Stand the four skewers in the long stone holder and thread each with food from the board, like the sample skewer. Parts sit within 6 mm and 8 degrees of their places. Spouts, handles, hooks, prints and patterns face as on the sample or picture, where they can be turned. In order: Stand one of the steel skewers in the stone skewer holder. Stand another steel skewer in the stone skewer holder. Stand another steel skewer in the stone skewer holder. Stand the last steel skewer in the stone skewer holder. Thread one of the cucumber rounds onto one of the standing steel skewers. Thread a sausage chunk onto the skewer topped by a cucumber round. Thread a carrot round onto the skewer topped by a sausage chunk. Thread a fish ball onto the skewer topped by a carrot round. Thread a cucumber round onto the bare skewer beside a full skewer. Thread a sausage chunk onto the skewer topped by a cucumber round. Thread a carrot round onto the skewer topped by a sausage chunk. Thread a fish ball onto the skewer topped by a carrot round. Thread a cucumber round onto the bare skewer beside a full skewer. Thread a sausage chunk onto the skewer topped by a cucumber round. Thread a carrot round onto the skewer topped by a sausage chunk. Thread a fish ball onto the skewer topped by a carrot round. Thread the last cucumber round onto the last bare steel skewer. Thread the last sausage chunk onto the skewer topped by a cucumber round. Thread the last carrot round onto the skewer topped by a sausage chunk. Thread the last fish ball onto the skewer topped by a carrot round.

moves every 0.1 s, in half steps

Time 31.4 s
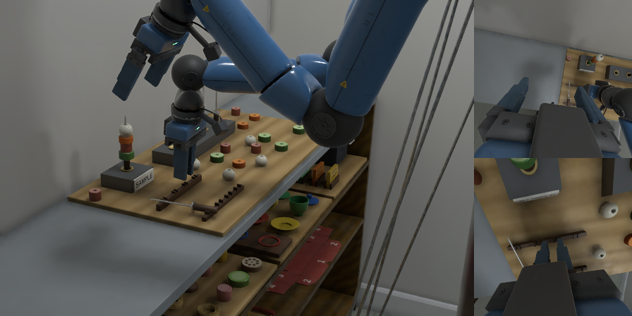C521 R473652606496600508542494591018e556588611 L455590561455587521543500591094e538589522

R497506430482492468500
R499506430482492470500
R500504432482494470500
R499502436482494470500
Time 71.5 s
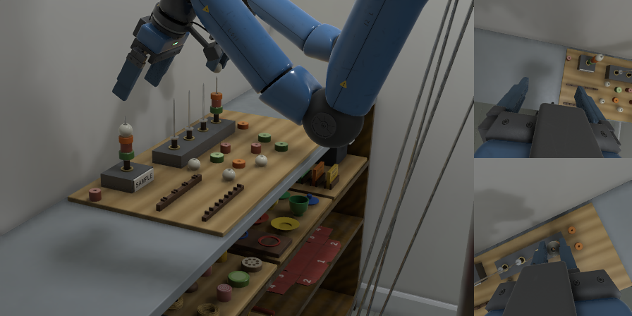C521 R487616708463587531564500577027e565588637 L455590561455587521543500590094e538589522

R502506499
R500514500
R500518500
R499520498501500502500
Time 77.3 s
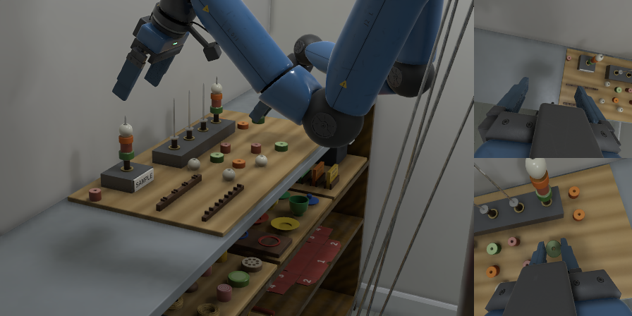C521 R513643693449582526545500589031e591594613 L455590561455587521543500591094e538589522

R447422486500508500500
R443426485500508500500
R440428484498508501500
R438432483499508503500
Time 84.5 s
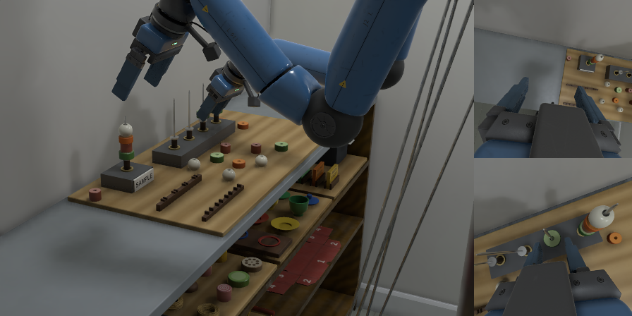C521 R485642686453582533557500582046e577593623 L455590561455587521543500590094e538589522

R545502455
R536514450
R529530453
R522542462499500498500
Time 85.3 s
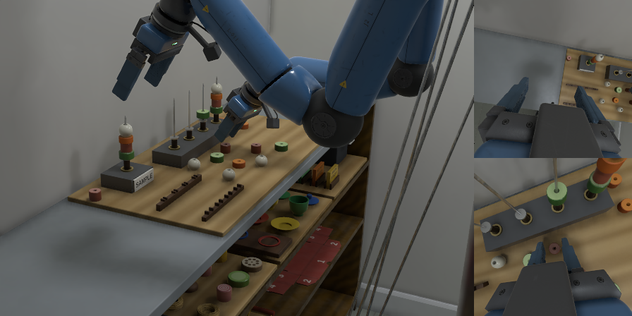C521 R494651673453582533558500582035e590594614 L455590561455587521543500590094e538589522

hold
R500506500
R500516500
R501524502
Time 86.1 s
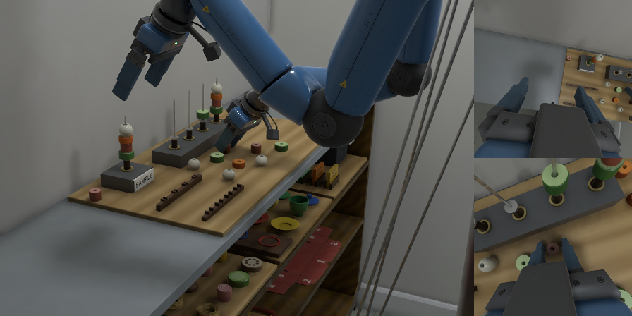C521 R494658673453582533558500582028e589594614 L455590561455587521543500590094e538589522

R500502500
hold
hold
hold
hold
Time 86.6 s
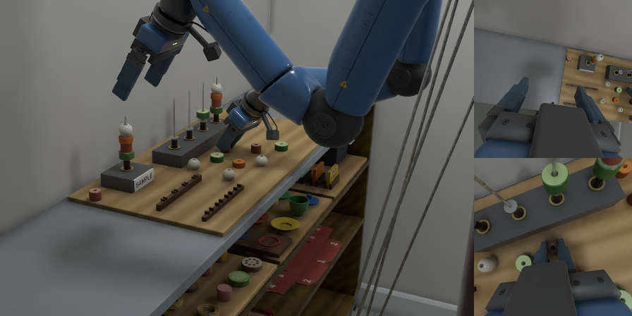C521 R494658673453582533558500582022e589594615 L455590561455587521543500590094e538589522

R502488499
R502474499
R500452500
R498430501
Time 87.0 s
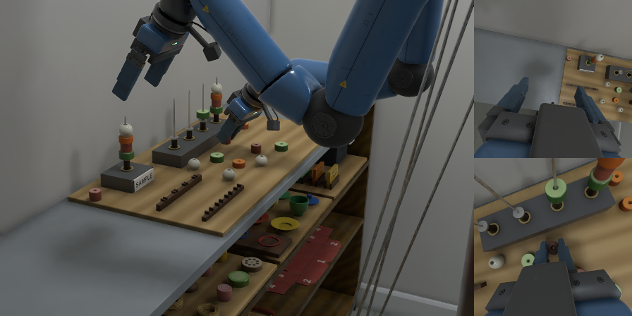C521 R494650673453582533558500582022e590594614 L455590561455587521543500590094e538589522

R498414505
R495408510
R489408521
R483412534
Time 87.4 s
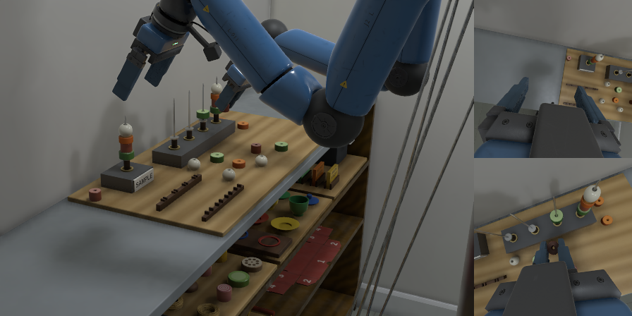C521 R493633675453582533558500582022e588594615 L455590561455587521543500590094e538589522

R477422545
R469430553
R457450551
R450472543
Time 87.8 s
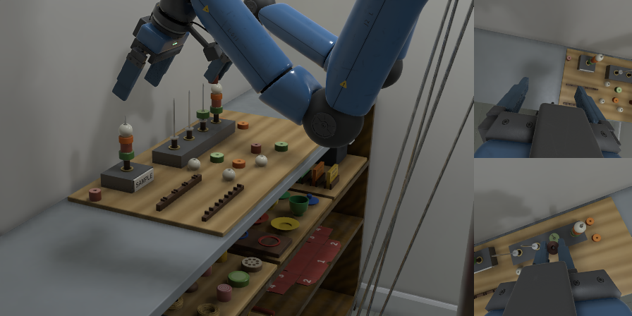C521 R484617687453582532558500582022e576593624 L455590561455587521543500590094e538589522

R458488529
R472496517
R487500505
hold
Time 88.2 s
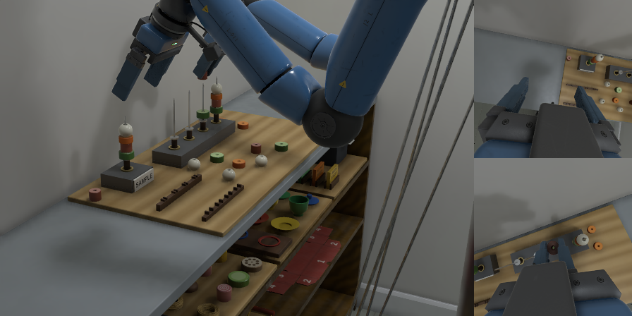C521 R479616690453582532558500582022e570591628 L455590561455587521543500590094e538589522

hold
hold
R501508502
R501516502
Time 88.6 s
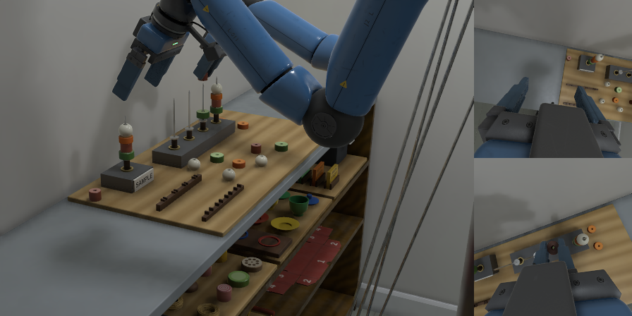C521 R479617690453582533558500582022e570591628 L455590561455587521543500590094e538589522

R500520500
R500520500
R502530499
R502542499
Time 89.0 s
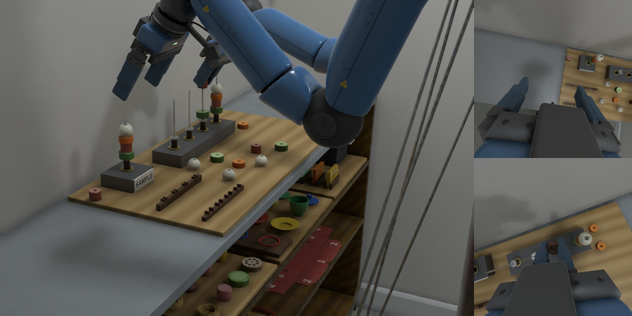C521 R479623690453582533558500582022e571591627 L455590561455587521543500590094e538589522

R502554499
R500562500
R500562500
R500556500
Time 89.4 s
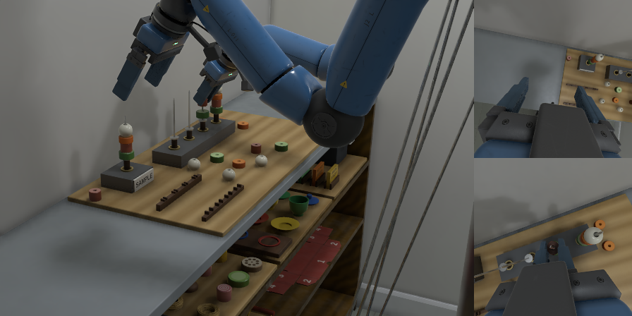C521 R479635690453582533558500582022e572592626 L455590561455587521543500590094e538589522

R502542499
R502528499
R502518499
hold
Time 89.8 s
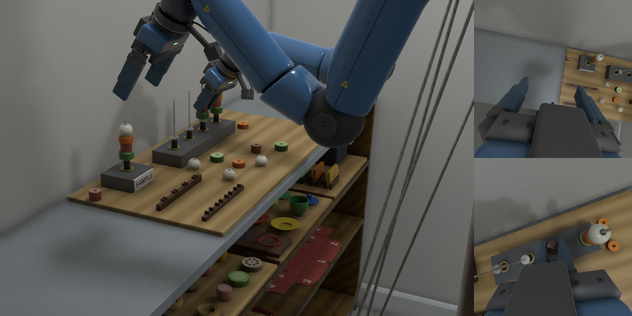C521 R479639690453582533558500582022e573592626 L455590561454586521543500590094e538589522

R502512499
hold
R502510499499500498516
R502506499
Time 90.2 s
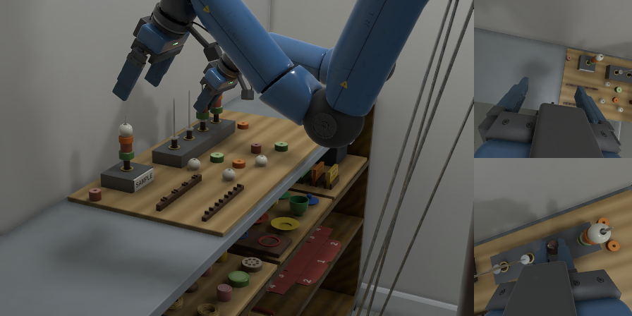C521 R479639690453582533558500582023e573592626 L455590561455587521543500590094e538589522

R500502500
R499498503
hold
R502498499
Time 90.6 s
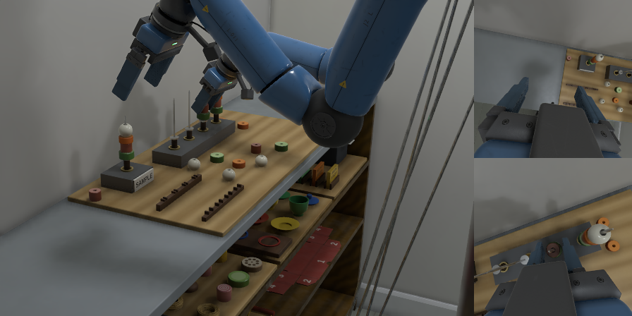C521 R479639691453582533558500582038e573592626 L455590561455587521543500590094e538589522

hold
hold
hold
hold
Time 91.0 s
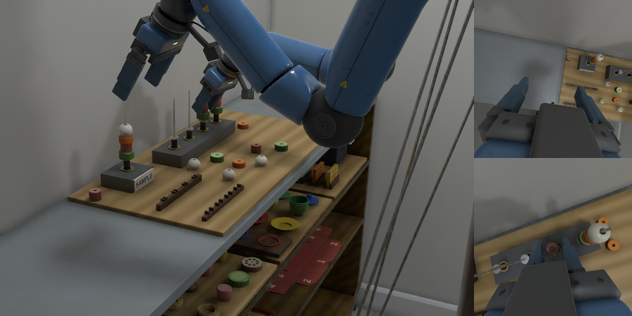C521 R479639690453582533558500582038e573592626 L455590561455587521543500590094e538589522

hold
hold
R510496492
R523494487500500500503
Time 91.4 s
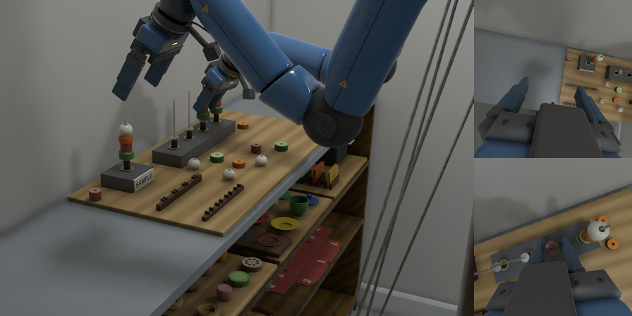C521 R481639689453582533558500582038e574592625 L455590561455587521543500590094e538589522

R546496487500498500500
R566498492500494500500
R575502518500488500500
R577508545500482500500
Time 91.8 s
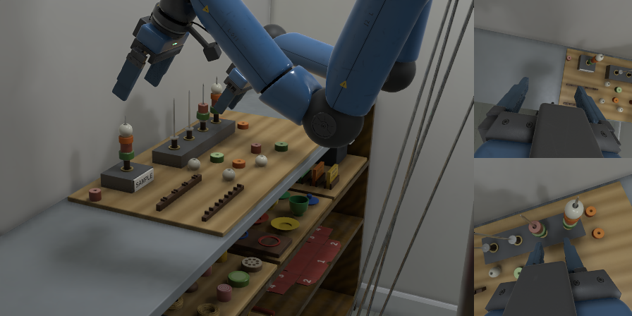C521 R495639691451582530552500586041e582594620 L455590561455587521543500590094e538589522

R573512562500478500500
R564514572500478500500
R554514580502480499500
R545514584502480499500
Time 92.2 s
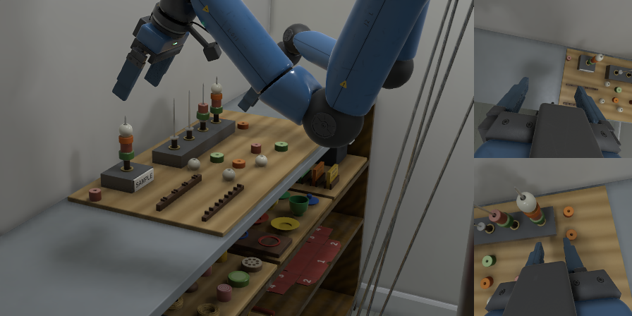C521 R509642708447582521537500593041e582593625 L455590561455587521543500590094e538589522

R524514581500480500500
R501516575500482500500
R463522561501490497500
R432526545501496497500
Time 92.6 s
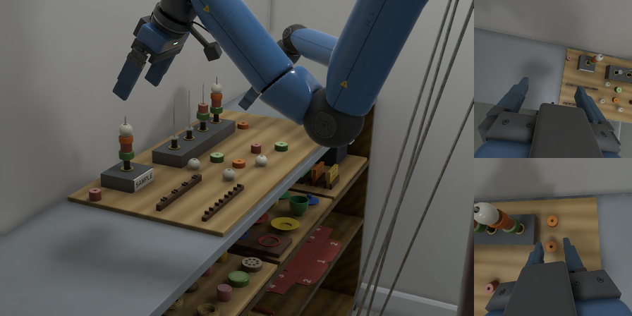C521 R505646723445582515526500596041e576589642 L455590561455587521543500590094e538589522

R420526531
R424522520
R445514512
R466508506
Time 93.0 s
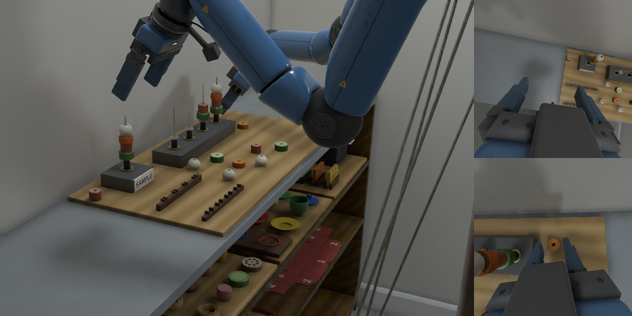C521 R491651728445582515526500597041e565582653 L455590561455587521543500590094e538589522

R485504501
hold
hold
R500498500
hold
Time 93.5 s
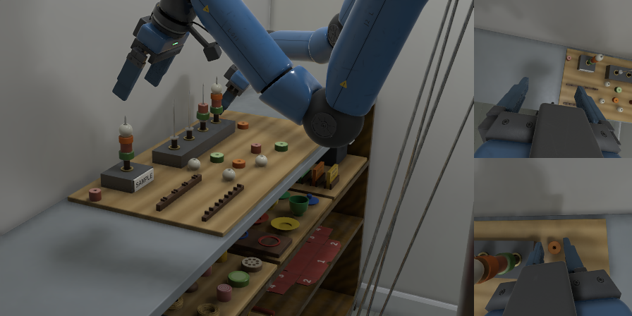C521 R490651728445582515526500597041e564581654 L455590561455587521543500590094e538589522

hold
R500508500
R500516500
R500524500
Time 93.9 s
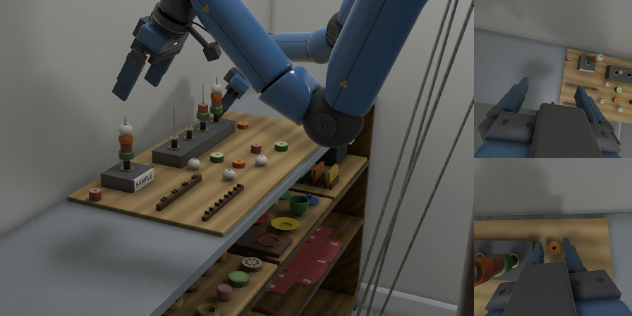C521 R490654728445582515526500596041e564580655 L455590561455587521543500590094e538589522

R498528501500500500492
R498524501
R500518500
hold
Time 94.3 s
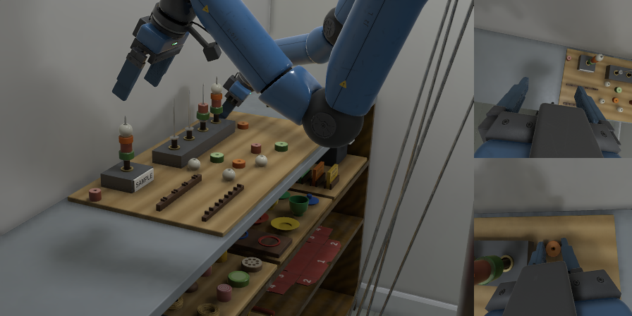C521 R490659728445582515526500596033e562578657 L455590561455587521543500590094e538589522

R502502499500500500492
R502500499
R502500499500500500492
R500500500
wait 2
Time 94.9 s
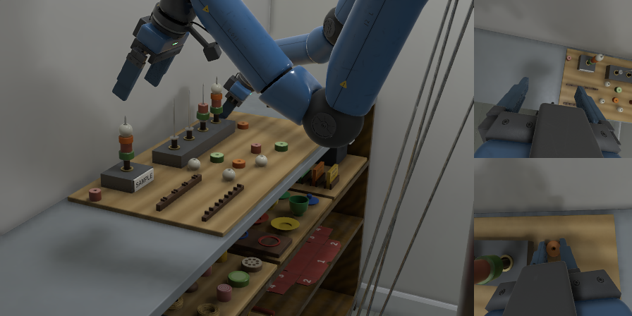C521 R490659728445582515526500596027e562578658 L455590561455587521543500590094e538589522

R500488500
R500470500
R500444500
R499420498
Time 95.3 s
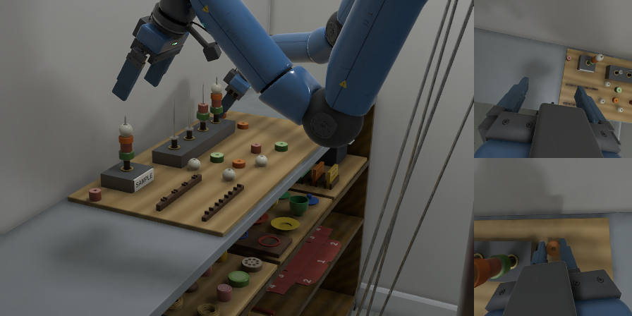C521 R490652728445582515526500596027e564581655 L455590561455587521543500590094e538589522

R497406493
R495400482500502500500
R490402469498508501500
R486408456498516501500
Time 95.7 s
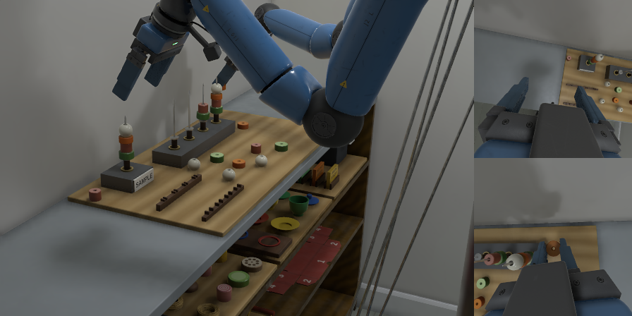C521 R489630724445582517529500596027e566584648 L455590561455587521543500591094e538589522

R482420443500520500500
R477432429500522500500
R475450417501522502500
R472470410501522502500
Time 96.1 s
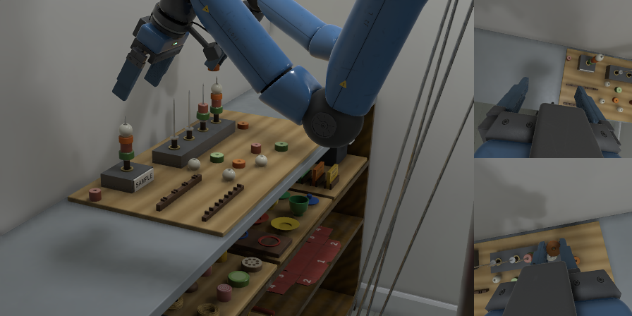C521 R484615709449582526545499589027e568588638 L455590561455587521543500591094e538589522

R473492412498520501500
R476508421498518501500
R483514444500512500500
R490512468500508500500
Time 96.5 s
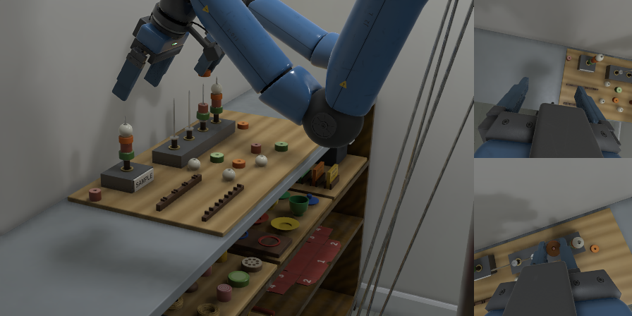C521 R480616692453582533557500582027e570591629 L455590561455587521543500591094e538589522

R496508484
hold
hold
hold
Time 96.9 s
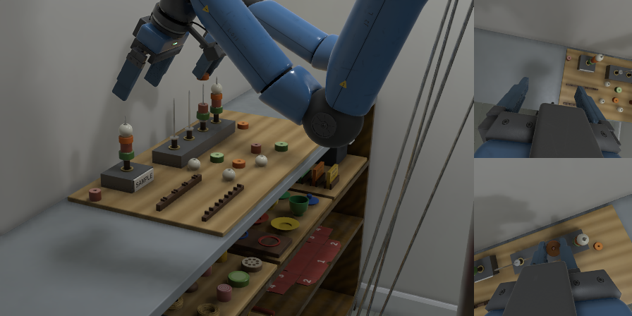C521 R479617690453582533558500581027e570591628 L455590561455587521543500590094e538589522

R501508502
R501516502
R500520500
R500524500
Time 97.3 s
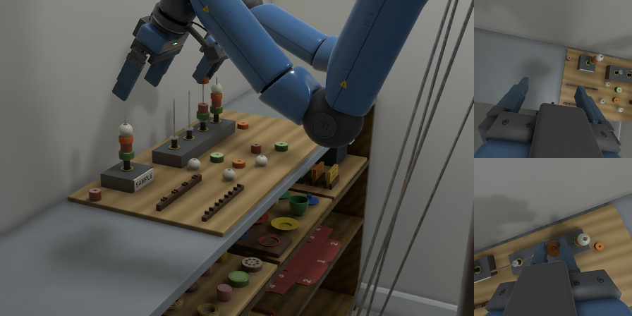C521 R479620691453582533558500581027e571591627 L455590561455587521543500590094e538589522

R502536499
R502550499
R500556500
R500556500
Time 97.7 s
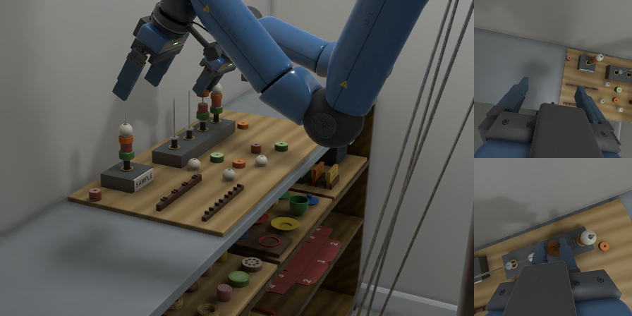C521 R479629690453582534558500581027e572592626 L455590561455587521543500590094e538589522

R500546500
R500530500
R502520499
hold
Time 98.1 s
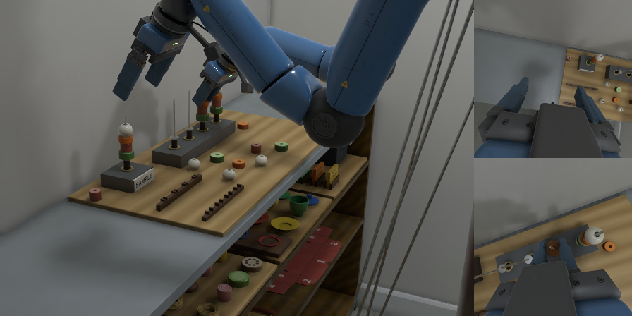C521 R479634690452581534558500581027e573592626 L455590561454586521543500590094e538589522

hold
hold
hold
hold
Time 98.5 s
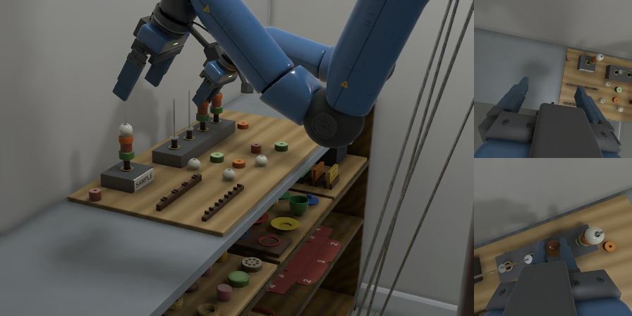C521 R479635690452581534558500581027e573592626 L455590561455587521543500590094e538589522

R502506499499500498515
R502500499
hold
hold
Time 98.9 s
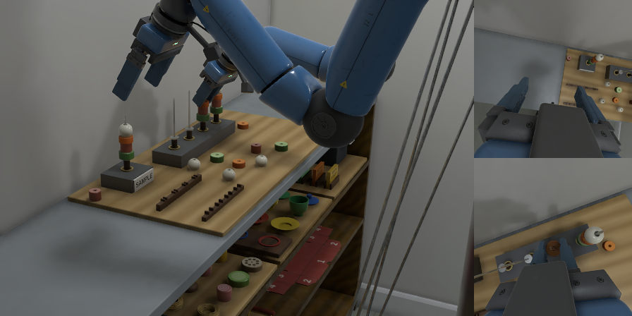C521 R479635690453582534558500581034e573592626 L455590561455587521543500590094e538589522

hold
hold
hold
hold
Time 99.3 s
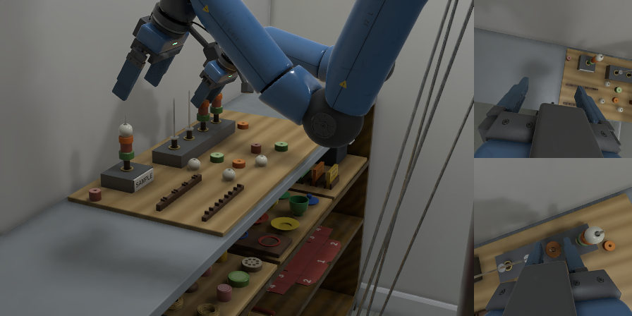C521 R479635690453582534558500581042e573592626 L455590561455587521543500590094e538589522

hold
R509498495
R520496486500500500495
R535498468
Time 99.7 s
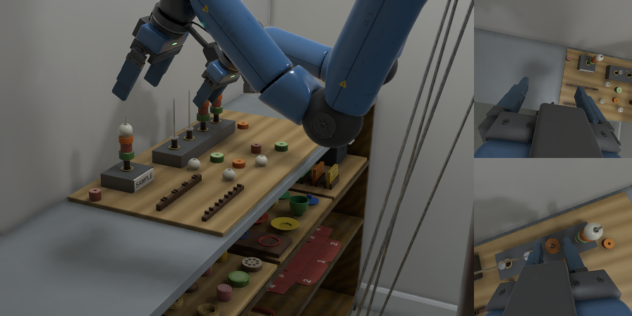C521 R481634689453582534558500581042e575592624 L455590561455587521543500590094e538589522

R547502448
R551510431
R547520420
R541528418
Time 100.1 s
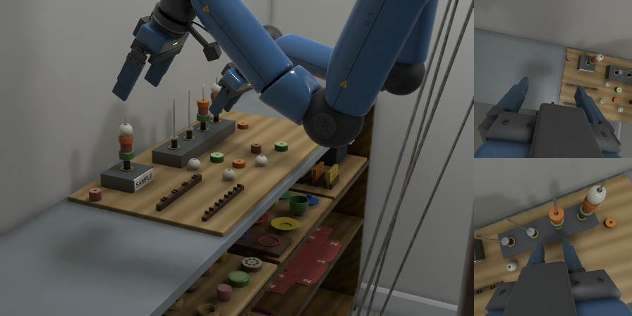C521 R491636677453582534558500581037e588594615 L455590561455587521543500590094e538589522

R537530417
R537530417
R539530417
R538530415
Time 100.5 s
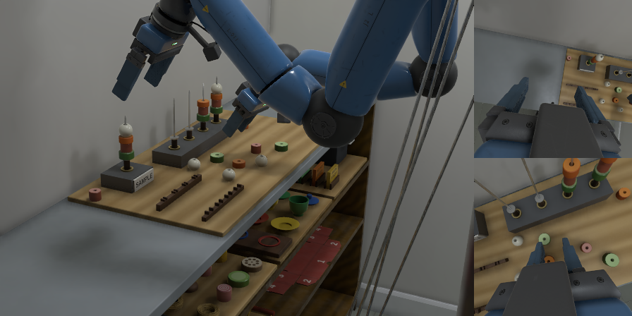C521 R500643656453582534558499581037e603593610 L455590561455587521543500590094e538589522

R539530417498498501500
R535528424
R530524433
R521518454
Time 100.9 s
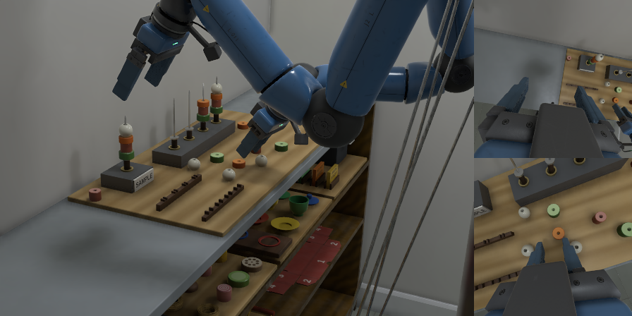C521 R508649639453582533558500582037e615590612 L455590561455587521543500590094e538589522

R513512472
R506504487
hold
R500500500
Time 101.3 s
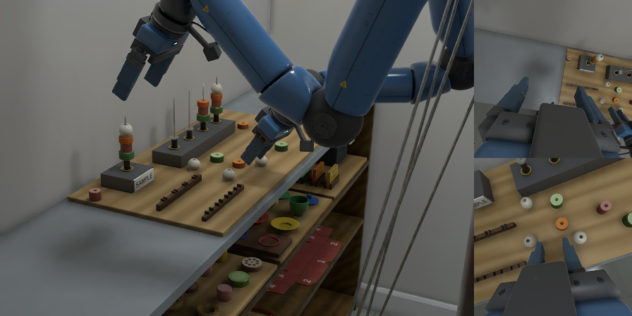C521 R510651635453582533558500582037e617590614 L455590561455587521543500590094e538589522

hold
R501500502500500500504
R502496506
R506492515
R511488530
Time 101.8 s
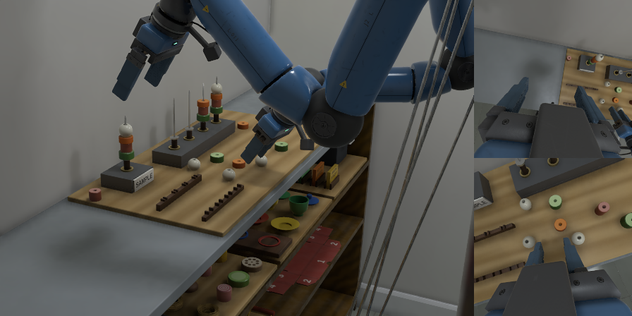C521 R511650637453582533558500582041e617590613 L455590561455587521543500590094e538589522

R517488545
R519498550
R519508549
R514510536
